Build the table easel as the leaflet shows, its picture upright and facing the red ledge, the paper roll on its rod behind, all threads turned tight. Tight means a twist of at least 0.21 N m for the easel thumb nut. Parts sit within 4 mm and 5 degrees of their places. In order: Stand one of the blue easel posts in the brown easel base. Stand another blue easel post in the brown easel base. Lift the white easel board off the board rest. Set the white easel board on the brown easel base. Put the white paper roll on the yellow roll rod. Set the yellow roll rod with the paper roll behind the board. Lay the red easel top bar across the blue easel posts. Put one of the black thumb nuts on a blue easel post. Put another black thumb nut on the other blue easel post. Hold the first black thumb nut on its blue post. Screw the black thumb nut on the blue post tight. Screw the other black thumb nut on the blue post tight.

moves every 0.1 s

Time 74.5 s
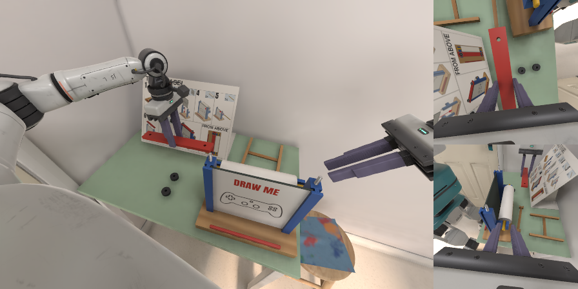C545 R566580307430570510527513595028e622539225 L466604358507600494465497406039e401543318

L538475473499500499500
L537474473
L536474472
L536473472500499500500
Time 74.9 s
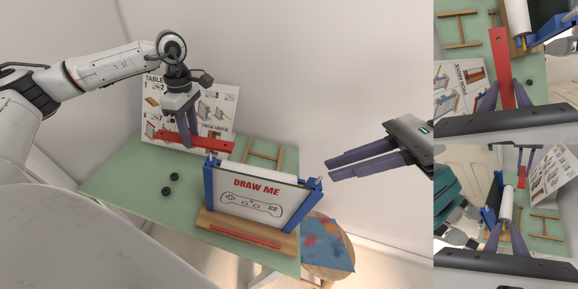C545 R566580307430570510527513595028e622538225 L482592345507600494465497406039e409540323

L535473471
L535473470
L534473469500500501500
L533473470500499501500e534482510
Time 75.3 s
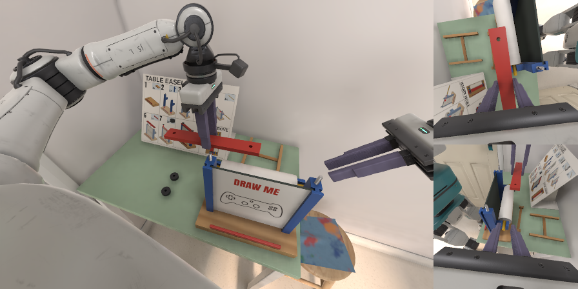C545 R566580307430570510527513595028e622538225 L498580332506600494466497406039e422536328

L533473469500499501500e532474507
L532473468501499501500e533471504
L532474467e533467500
L531475467501499501500e535468497
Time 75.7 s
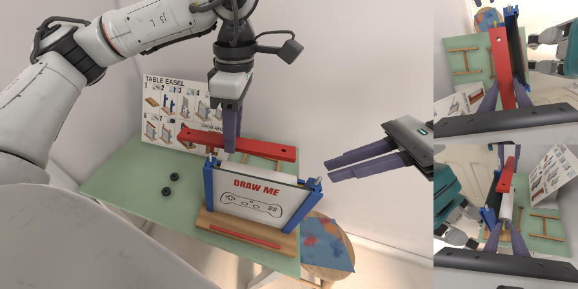C545 R566581307430570510527513595028e622539225 L512569318505600496468498405039e437523330

L529478468501498501500e537473495
L526483470501498502500e534476493
L519494477502498502500e525478492
L512504484503498502500e518485493
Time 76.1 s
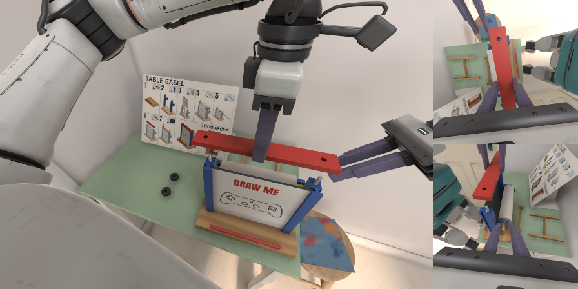C545 R566581307430570510527513595028e622539226 L523562305501600499471499404039e452512327

L505510492
L502511498
L500507501499500500500
hold
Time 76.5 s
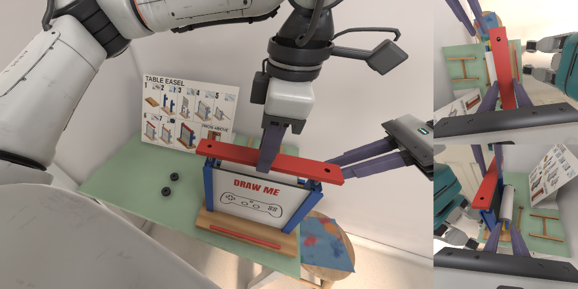C545 R566580307430570510527513595028e622538225 L524566303500600500472500404039e454512327

L500500500
hold
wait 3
L500502500
L500505501
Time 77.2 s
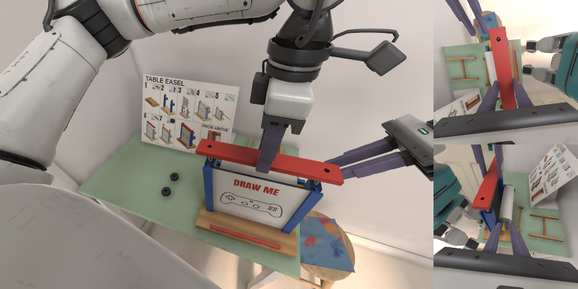C545 R566580307430570510527513595028e622538225 L524567303500600500472500404039e454512327

L500506501
L501504500
L501503500
L500503500
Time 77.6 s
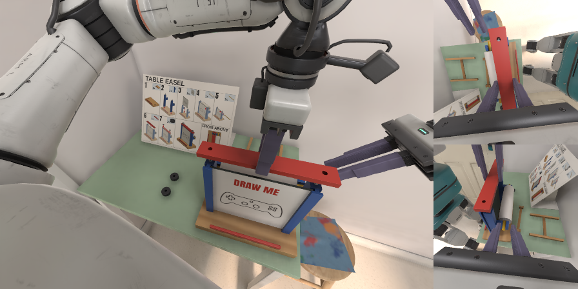C545 R566580307430570510527513595028e622538225 L525569304500600500472500404039e454513327

L500503500
L500503500
L500503500
L500503500
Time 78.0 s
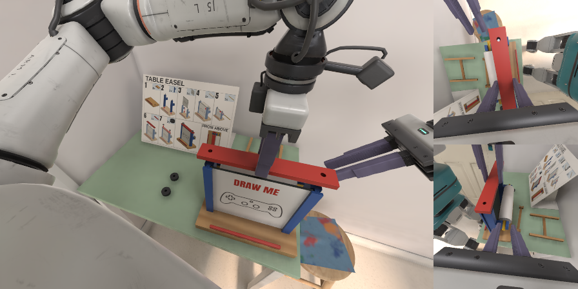C545 R566580307430570510527513595028e622539225 L525570304500600500472500404039e454514328

hold
hold
hold
L500504500
L500508500
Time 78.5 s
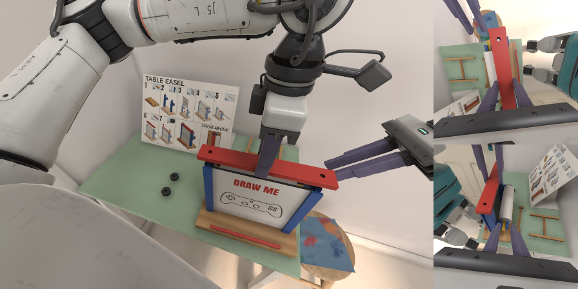C545 R566580307430570510527513595028e622538225 L525571304500600500472500404039e454514328

L499509500
L500508500
L500506500
L500504500501499500519
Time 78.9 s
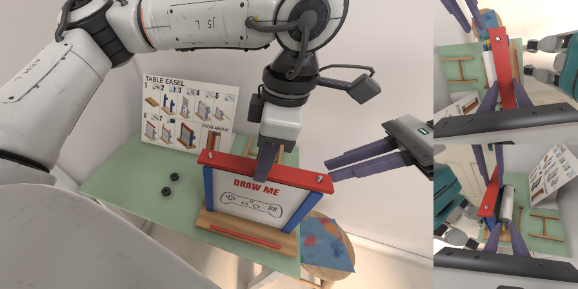C545 R566580307430570510527513595028e622538225 L525575304500600500472500404039e454516328

hold
L500501500500500500500
hold
hold
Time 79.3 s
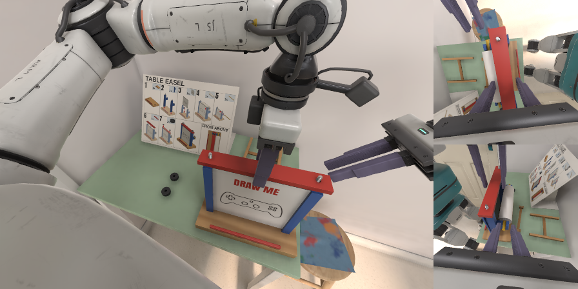C545 R566580307430570510527513595028e622539225 L525576304500600500472500404058e454516328

hold
L500498500
L500487500
L500476501
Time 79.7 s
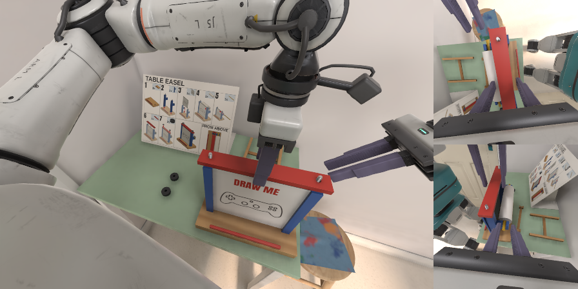C545 R566580307430570510527513595028e622538225 L525573304500600500472500404058e454515328

L500472507500496500500
L499474516500492500500
L494489529500490500500
L487506539500489500500
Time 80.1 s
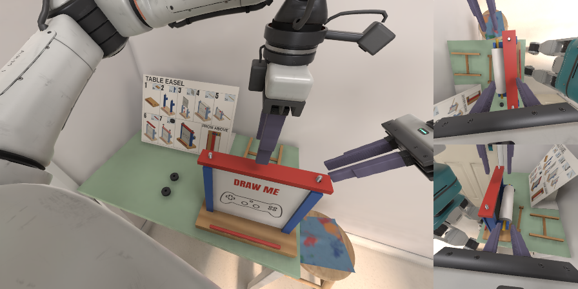C545 R566580307430570510527513595028e622539226 L524564311500600500482500402058e452512327

L481519541500489500500
L477524537501490500500
L472527532501491500500e469515503
L469529528500491500500e468515501
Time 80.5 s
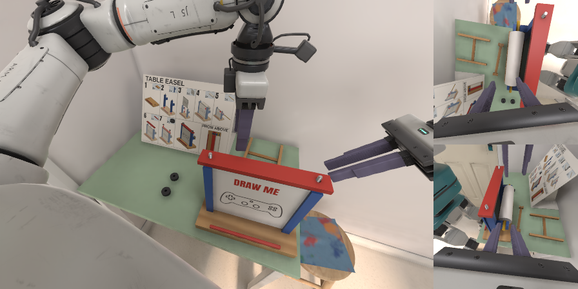C545 R566580307430570510527513595028e622539225 L514573327500600500498500400058e439519329

L467530523500491500500e467516499
L466530520500491500500e465514496
L464529517501491500500e465515494
L462529513501491500500e465517492
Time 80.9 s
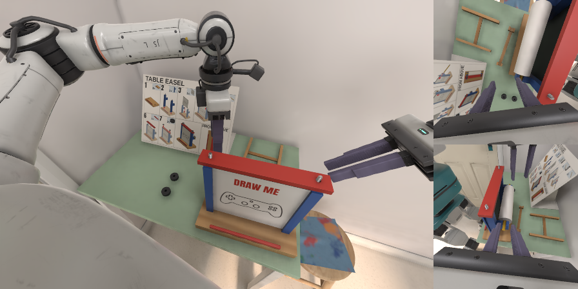C545 R566581307430570510527513595028e622539225 L498587337500600500512500401058e424526328

L461529511500491500500e464515489
L461530509500491501500
L461530506500490500500
L461530504500490500500
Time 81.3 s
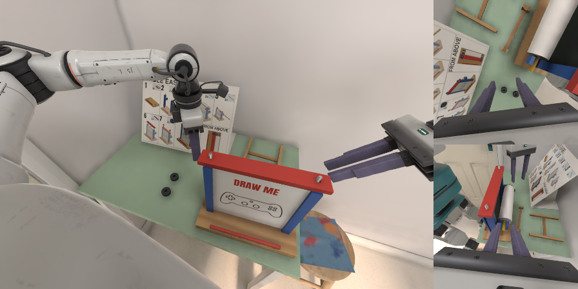C545 R566581307430570510527513595028e622539225 L481600340500600500526500403058e408533322

L461530503500489500500
L462531501500489501500
L467530500500489501500
L474528499500489500500
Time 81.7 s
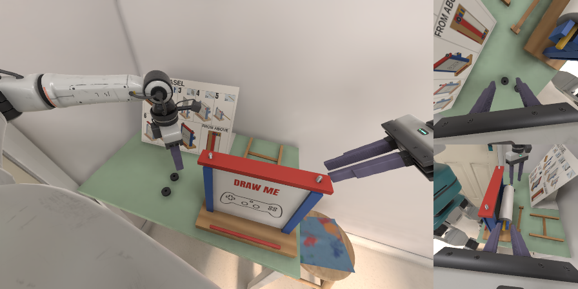C545 R566581307430570510527513595028e622539225 L465614341500600500542500409058e396538314

L483525499500490500500
L490521499500493500500
L496516500
L499511500500499500500
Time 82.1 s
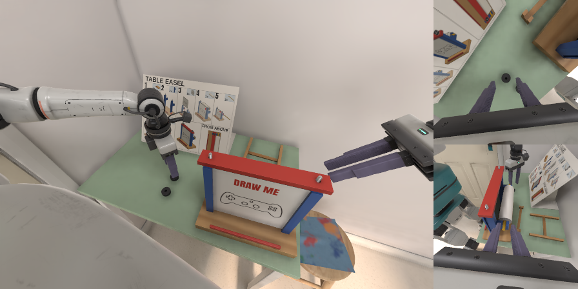C545 R566581307430570510527513595028e622539225 L460623341500600500551500414058e392540311

L500506500
hold
hold
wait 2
L501509500
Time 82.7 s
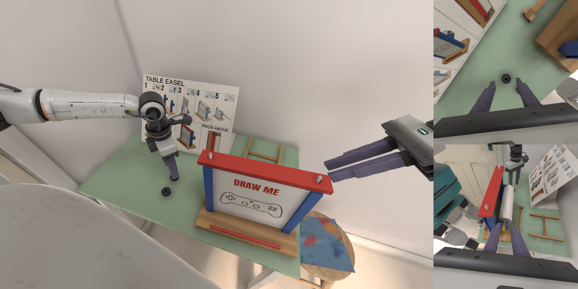C545 R566581307430570510527513595028e622539225 L460625341500600500551500414058e393540311

L501519500
L500522499
L500521499
L500516500500499500500
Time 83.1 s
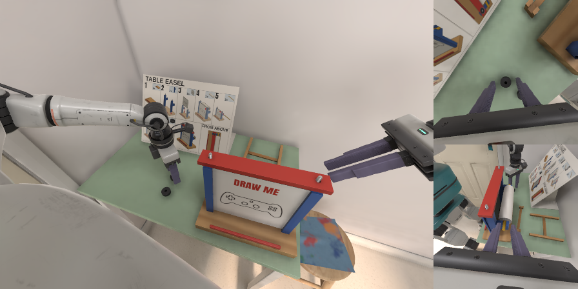C545 R566581307430570510527513595028e622539225 L460633340500600500551500414058e394542313

L500511500
L500505500
hold
L500500500
L500500500500500500460
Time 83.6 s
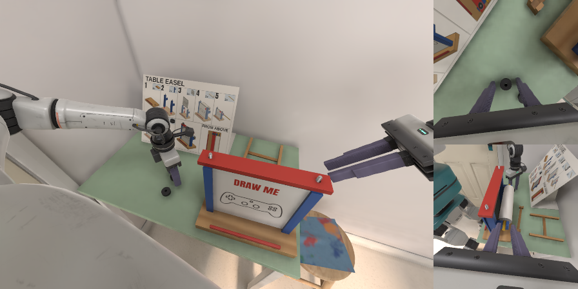C545 R566581307430570510527513595028e622539225 L460636341500600500552500415058e395543313

L500500500500500500460
L500500500500500500460
hold
hold
L500500500500500500460
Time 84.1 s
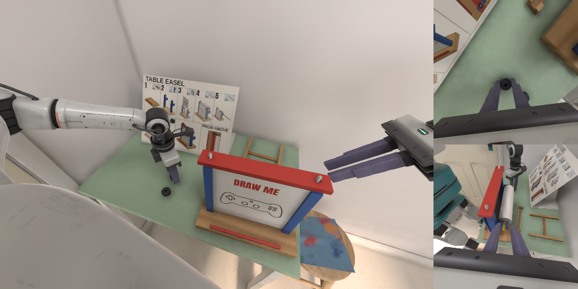C545 R566581307430570510527513595028e622539225 L460636341500600500552500415030e395543313

L500500500500500500490
L500500500500500500490
L500500500500500500490
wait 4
L500490500
L501478500
L506467502500497500500e500490501
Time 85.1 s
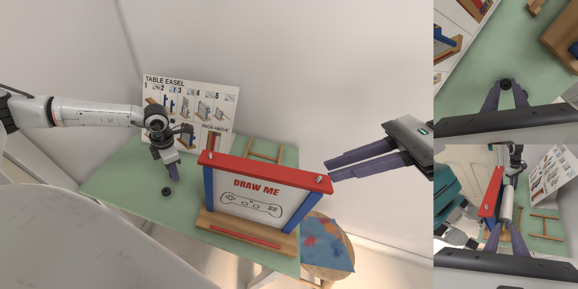C545 R566581307430570510527513595028e622539225 L460632341500600500552500415030e394542312

L512461503500494501500e504488505
L521458502500493501500e511490510
L527458500500494501500e518489514
L531460498500494501500
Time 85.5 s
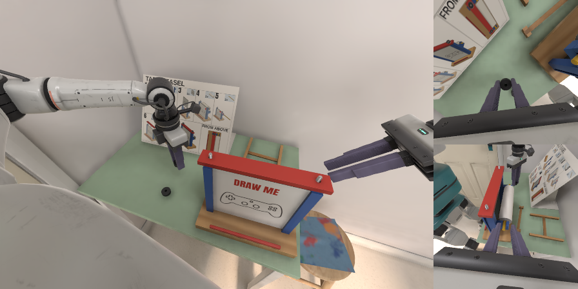C545 R566581307430570510527513595028e622539225 L468614341499600501560501420030e399537316

L533462495500495500500
L535464492500496500500
L536465490500496500500
L536467488500495500500
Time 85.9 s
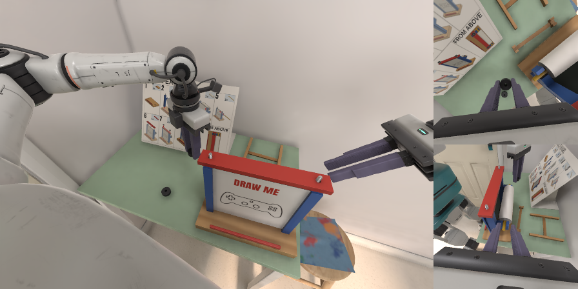C545 R566581307430570510527513595028e622539225 L484597338499600501565501424030e411532323

L536468486500496500500
L537469484500496500500e534480510
L537470481500496499500
L537471480500496499500
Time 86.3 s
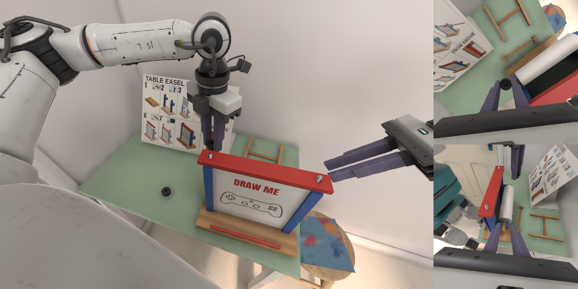C545 R566580307430570510527513595028e622538225 L500583331499600501570501429030e426523328

L537472479500496500500
L537473478500497500500
L537474477500497500500
L537475475500496499500
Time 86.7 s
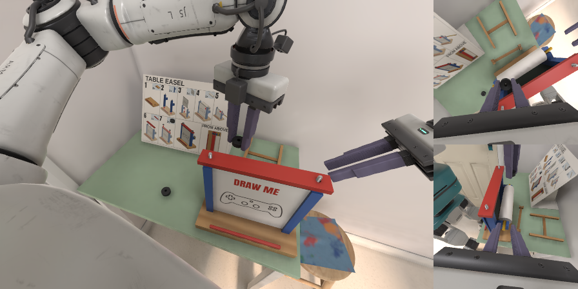C545 R566580307430570510527513595028e622538225 L516571321498600501574502433030e443516329

L537476474500496499500
L537478473500496499500e539480489
L537479472500496499500
L537481471500495499500
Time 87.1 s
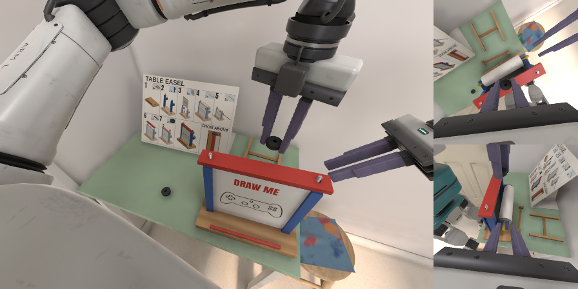C545 R566581307430570510527513595028e622539225 L532561309499600501578501438030e461507324

L537483470500495499500
L534488471500494499500
L529494474500494499500
L521503481499494499500
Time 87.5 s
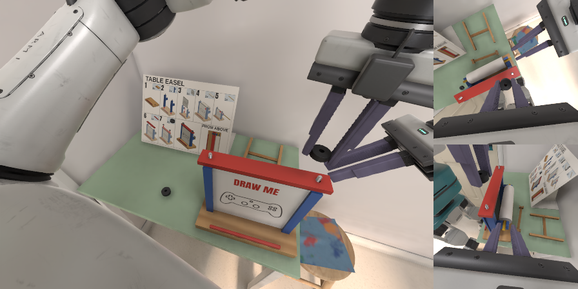C545 R566581307430570510527513595028e622539226 L547556296499600501583501445030e477503316

L514510488499495499500
L506513495500497500500
L501512499500499500500
L500507500
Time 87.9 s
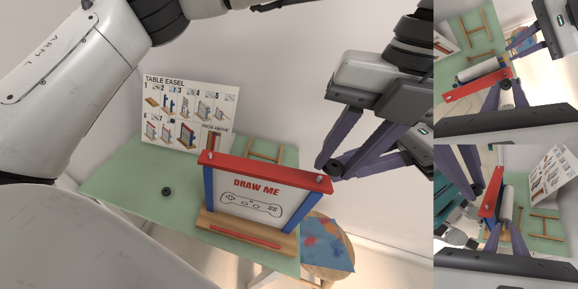C545 R566581307430570510527513595028e622539225 L551560293500600500586501449030e480504315

hold
hold
L500500500
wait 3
L502506504
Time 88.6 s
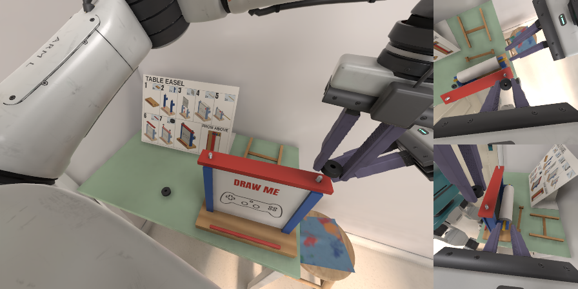C545 R566581307430570510527513595028e622539225 L551561293500600500586500449030e480505315

L504512508
L503513508
L502511504
L501509501
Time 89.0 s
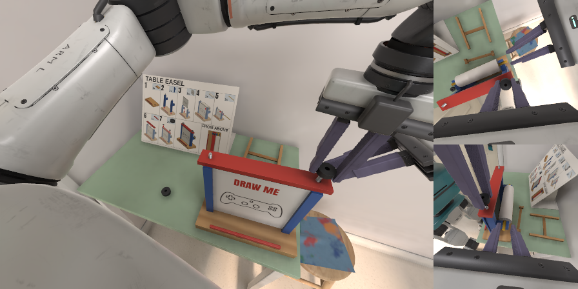C545 R566581307430570510527513595028e622539225 L552567296500600500586500449030e481507317

L500507501
L500506501
L500504500
L500503500
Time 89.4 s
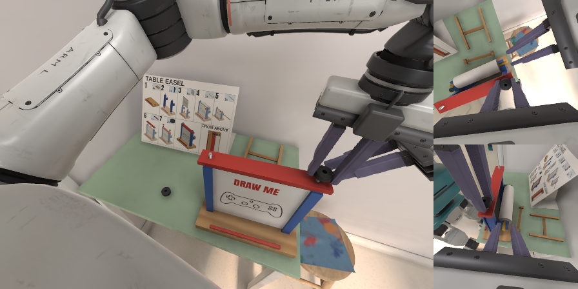C545 R566581307430570510527513595028e622539225 L552569296500600500586500449030e481509317

L500503500
L500503500
L500502500
L500501500
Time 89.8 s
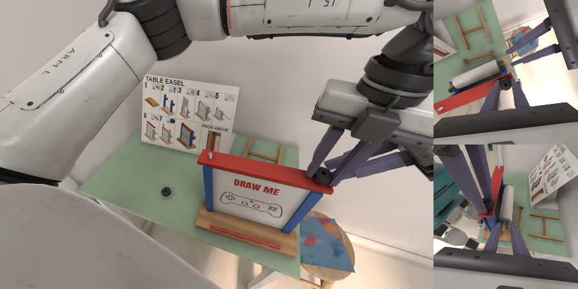C545 R566581307430570510527513595028e622539225 L552570296500600500586500449030e481509317

hold
hold
L500501500
L500502500500500500520
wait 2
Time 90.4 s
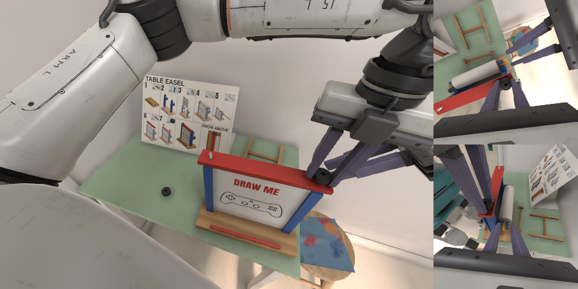C545 R566581307430570510527513595028e622539225 L552570296500600500586500449030e481509318

hold
hold
hold
R501500498 L500498500
